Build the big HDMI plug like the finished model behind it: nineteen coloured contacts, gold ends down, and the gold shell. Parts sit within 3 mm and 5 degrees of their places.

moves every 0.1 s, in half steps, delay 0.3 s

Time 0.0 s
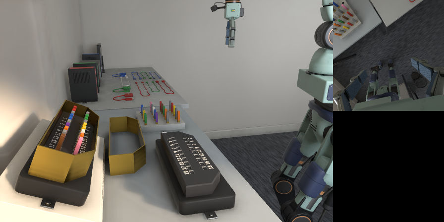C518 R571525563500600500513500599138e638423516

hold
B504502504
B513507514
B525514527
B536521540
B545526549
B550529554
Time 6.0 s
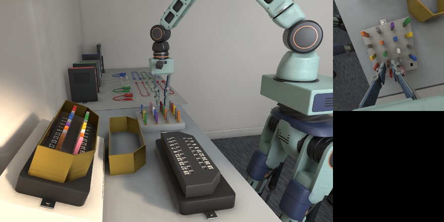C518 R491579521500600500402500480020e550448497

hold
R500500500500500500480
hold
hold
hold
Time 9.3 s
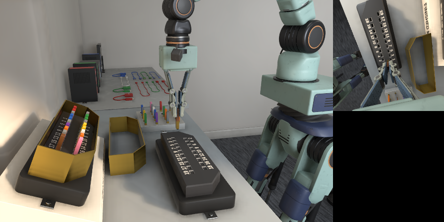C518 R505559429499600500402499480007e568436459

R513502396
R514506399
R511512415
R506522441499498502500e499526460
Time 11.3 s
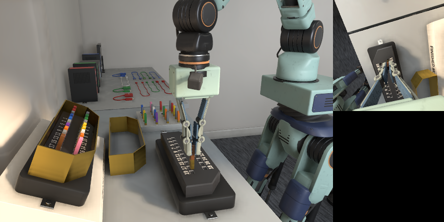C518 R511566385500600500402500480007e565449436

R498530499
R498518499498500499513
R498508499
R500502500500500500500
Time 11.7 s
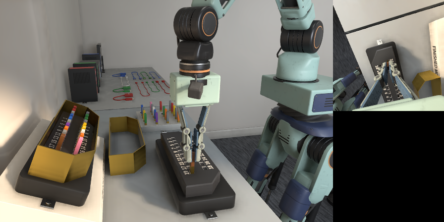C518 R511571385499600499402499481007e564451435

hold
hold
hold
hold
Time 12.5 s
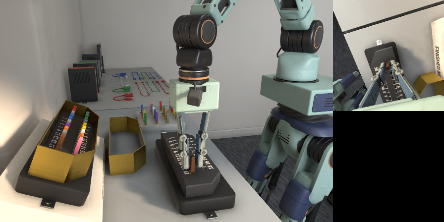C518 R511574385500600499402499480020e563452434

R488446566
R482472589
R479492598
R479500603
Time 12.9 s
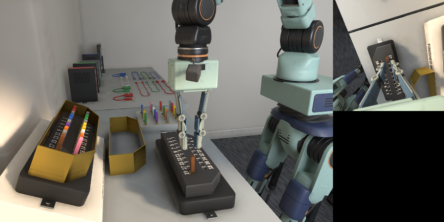C518 R510561389499600499402499481020e566445440

R480504601
R480504601
R479502603
R478502605
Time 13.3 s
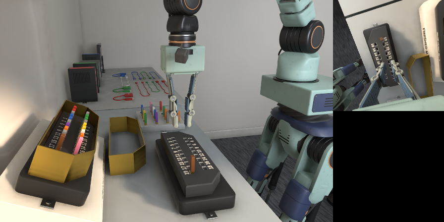C518 R506557407499600499402499481020e567439451

R478504600e496494530
R478504600
R478504600
R479504603
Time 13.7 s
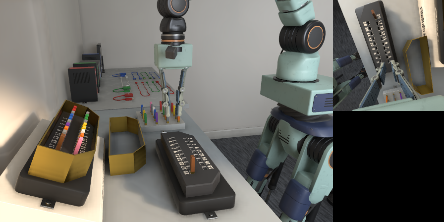C518 R500558433499600499402499480020e566436461

R479504603
R479504603
R479504603
R480504601
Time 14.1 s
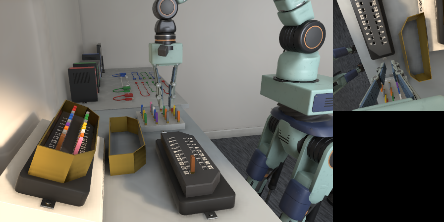C518 R496559452499600499402499480020e564436469

R478504600
R478504600
R479504603502500501500
R478502600
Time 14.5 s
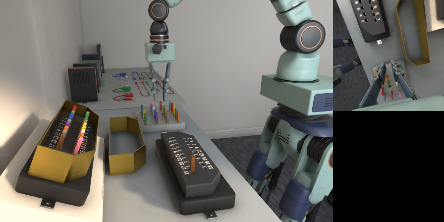C518 R490560478500600499402500480020e561437478

R478504600e479520535
R477506602
R480512601
R482524595
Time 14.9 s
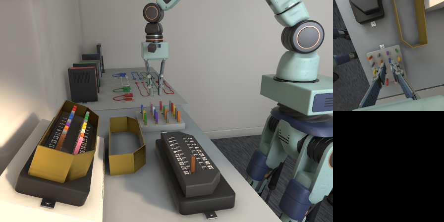C518 R486561497500600499402500480020e556441487

R485544573
R488562547
R495564521
R498558506
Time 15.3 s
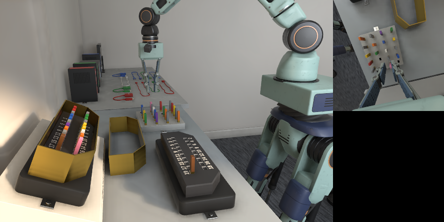C518 R480564522500600499402500480020e551447497

R501548498
R501536498
R500520500
hold
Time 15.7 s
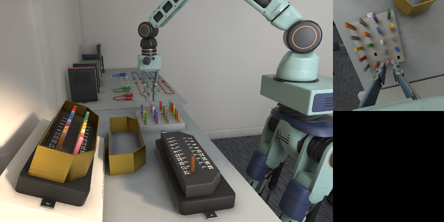C518 R479577529500600500402500480020e545455502

hold
hold
hold
R500500500500500500480
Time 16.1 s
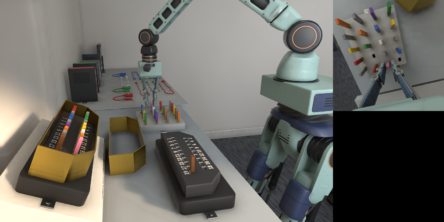C518 R479582528499600500402499480020e543458503

hold
hold
hold
hold
hold
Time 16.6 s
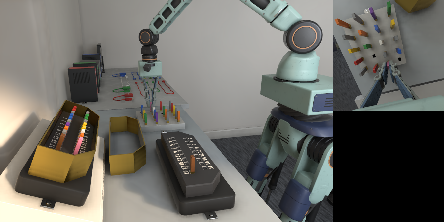C518 R479582528499600500402499480008e543458503

R500498500
R500484500
R500464500
R501442498
R502428494
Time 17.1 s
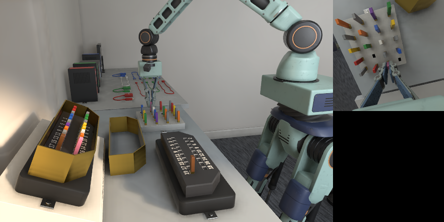C518 R479582528499600500402499480007e543458503

R508424471e529458470
R516430442
R523454415
R528480402
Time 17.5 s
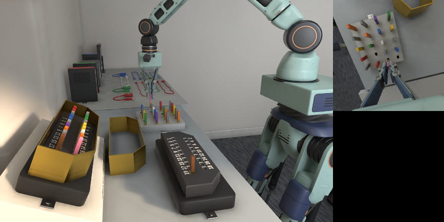C518 R479573528499600500402499480007e547452501

R528496395
R529500393
R530500394
R530500396
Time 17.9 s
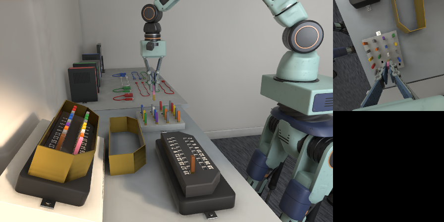C518 R484560511499600500402499480007e555442491

R529500393
R529500393
R528500395
R530500394
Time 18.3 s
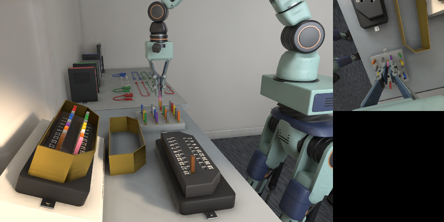C518 R491560488499600500402499480007e561437482

R530500394e517494457
R530500396e515498457
R527500397
R528500395
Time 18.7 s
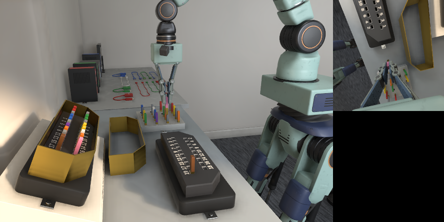C518 R496560468499600500402499480007e565435473

R528500395
R529500393
R530500396
R530500396
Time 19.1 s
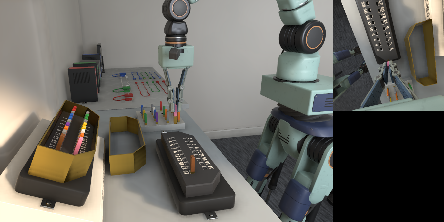C518 R504560442499600500402499481007e569434464

R529500393
R528500395
R528504395
R526508401
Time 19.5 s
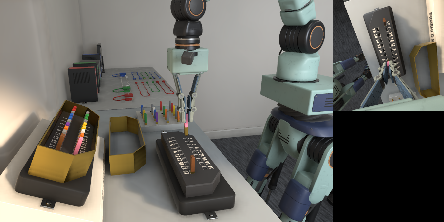C518 R511560419499600500402499480007e570436455

R521518427e501520456
R515526452
R505524479
R500516494
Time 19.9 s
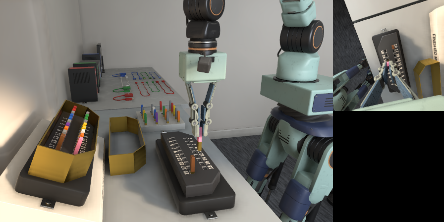C518 R517561396499600500402499480007e570440445

R500508500
hold
hold
hold
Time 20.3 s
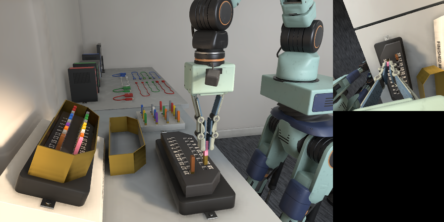C518 R519565390499600500402499480007e569443440

hold
R500506500
R500514500
R500526500
R500534500
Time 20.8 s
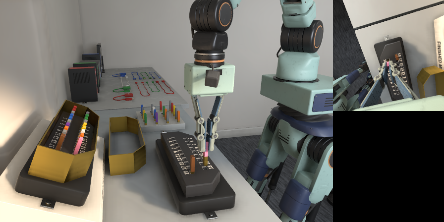C518 R519566390499600499402499480007e569443440

R500530500
R500520500500500500513
hold
hold
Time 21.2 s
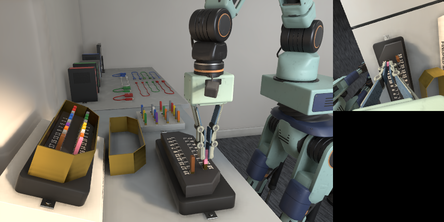C518 R519572390500600499402499480007e568446438

hold
hold
hold
hold
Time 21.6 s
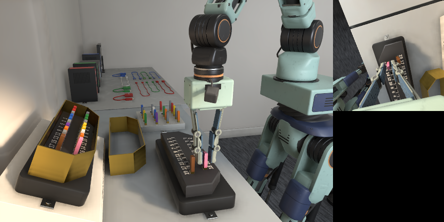C518 R519573390500600499402500480020e567447437

R500478500
R499454504
R495434521
R491428544
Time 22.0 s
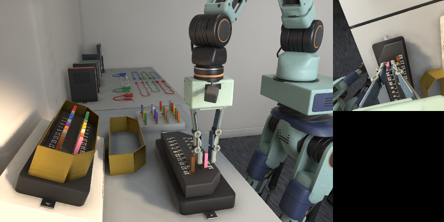C518 R519573390500600500402500480020e567447437

R485448573
R482476595
R479498603
R478504607
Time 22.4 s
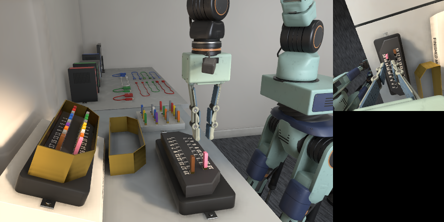C518 R518559396499600499402499480020e571440444

R478504607
R480504605
R480506605e503492533
R478506605
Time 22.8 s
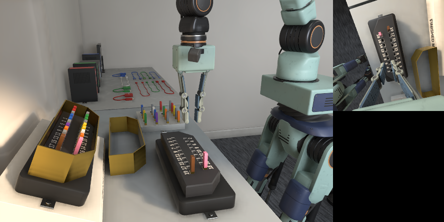C518 R513558416499600499402499480020e572435455

R478504605
R478504605
R478506605
R480506605
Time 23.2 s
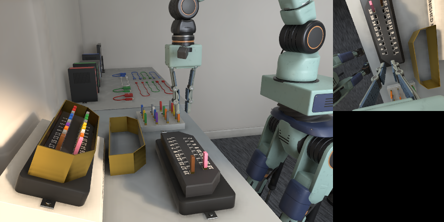C518 R508559443500600499402499480020e572433464

R480506605
R478506605
R479512603
R480522599
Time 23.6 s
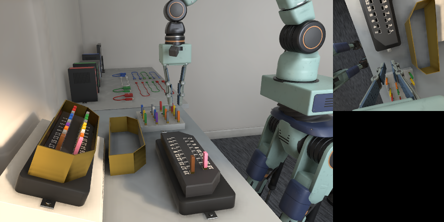C518 R503560466500600499402500480020e569433472

R485544580
R490562554
R493568525
R497560508
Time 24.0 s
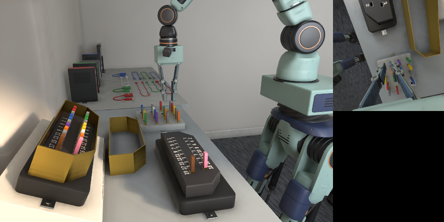C518 R498564488500600499402500480020e564435481

R500550500
R503540499
R500522500
R500506500
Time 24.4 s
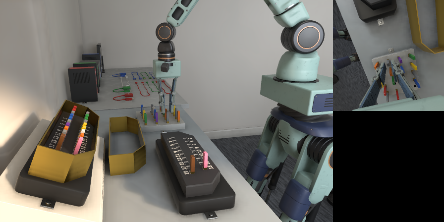C518 R497578493500600500402500480020e555442485

hold
hold
R500500500500500500480
hold
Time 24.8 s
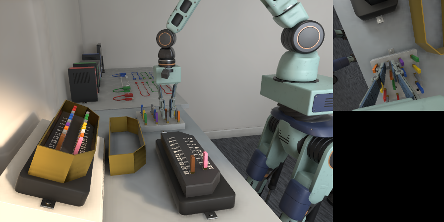C518 R497582493500600500402500480020e552444485

hold
hold
hold
hold
R500498500
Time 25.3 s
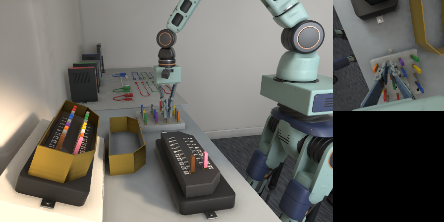C518 R497582493500600500402500480008e552444485

R500484500e510490491
R500466500
R500446500
R499432496
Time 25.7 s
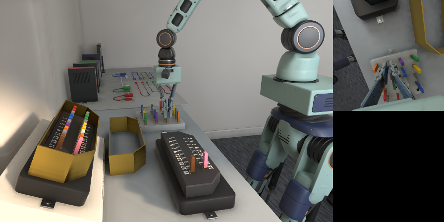C518 R497582493500600500402500480007e552444485

R503424473
R505428449
R508452422
R511478402
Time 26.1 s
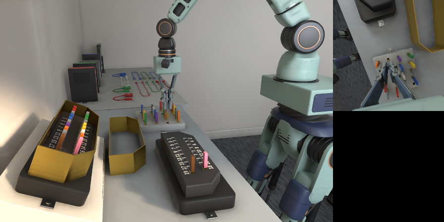C518 R497571493499600500402499480007e559439484

R511494396
R511498396
R511500394
R511502394
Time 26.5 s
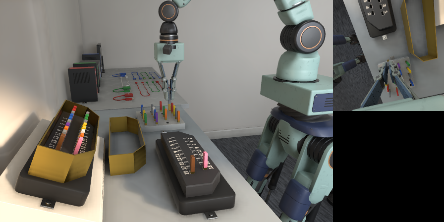C518 R499560477499600500402499480007e567434477

R511500396
R511500396
R513500395e501508454
R510500398
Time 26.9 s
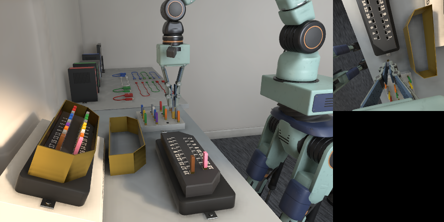C518 R502560454500600500402500480007e568434469

R510500398
R511500396
R513500396
R511502394
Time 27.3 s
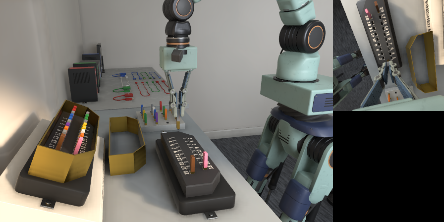C518 R505560431500600500402500480007e568436459

R510504398
R511508402
R509518425
R506526453
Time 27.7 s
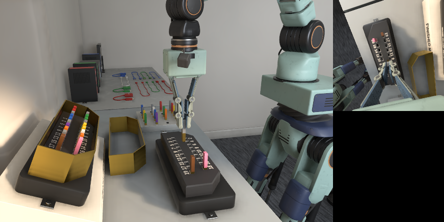C518 R508560408500600500402500480007e567440449

R501524479497500501500
R500516494
R502508501
hold
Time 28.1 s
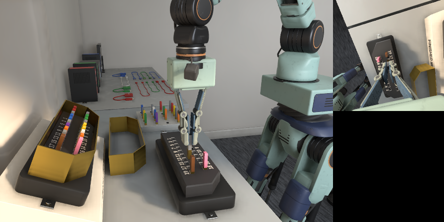C518 R510564391500600500402500480007e565446440

hold
R499506502
R499514502
R500528500
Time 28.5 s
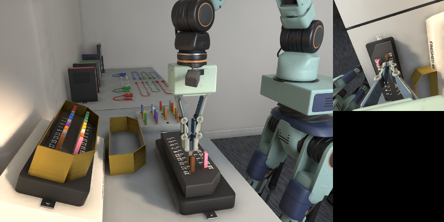C518 R510566390499600499402499480007e565447440

R500536500
R500530500
R500516500500500500513
R500506500
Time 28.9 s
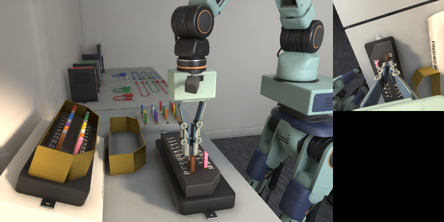C518 R510569391499600499402499480007e563448439

hold
hold
hold
hold
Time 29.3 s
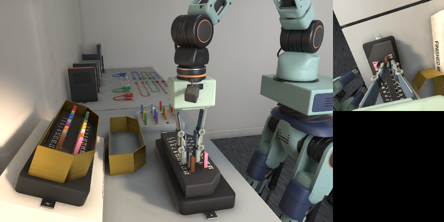C518 R510574391499600499402499480020e562450438

hold
R500478500
R499454502e520478509
R499432521
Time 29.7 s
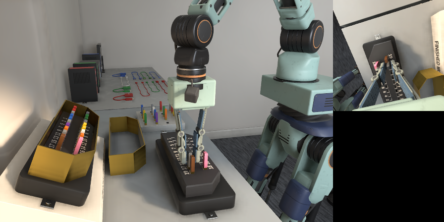C518 R510574391499600499402499480020e562450438

R500428542
R500448574
R501476596
R499494608
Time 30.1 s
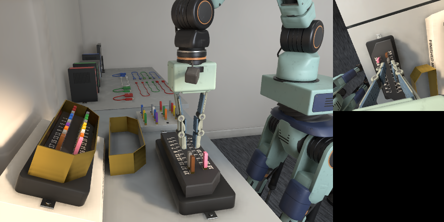C518 R510565392499600499402499480020e565446440

R498502609
R499506608
R499506608
R499504606
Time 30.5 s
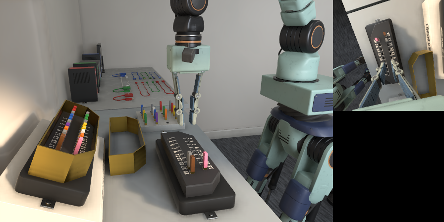C518 R509558415499600499402499480020e570437452

R501504608
R501506606
R499506606
R499506608e504494531
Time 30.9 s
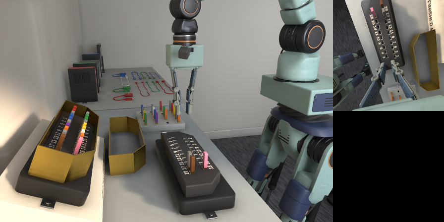C518 R509559438499600499402499480020e571433463

R499504608e503496528
R499504608
R500506610
R500514604
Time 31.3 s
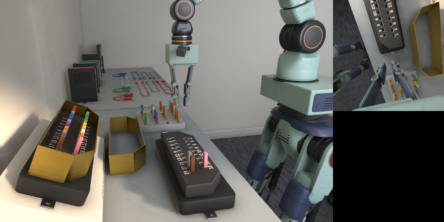C518 R509560459499600499402499480020e573431471

R499524599
R498544578
R500562555
R499566527
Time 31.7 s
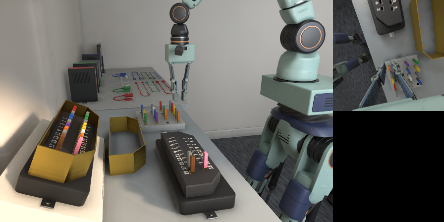C518 R508563485500600499402499480020e571431479

R499562508
R501550498
R501540498
R500520500
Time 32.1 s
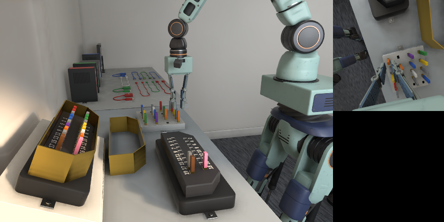C518 R508575496500600499402500480020e563436485

R500506500
hold
hold
R501500498500500500480
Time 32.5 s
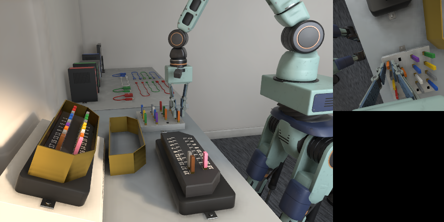C518 R508582496500600500402499480020e557440486

hold
R500500500
hold
hold
hold
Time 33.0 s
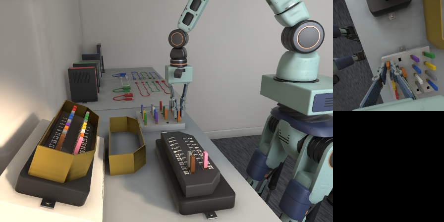C518 R508582495499600500402499480015e557440486

R500492500
R500476500
R500456500
R500440500
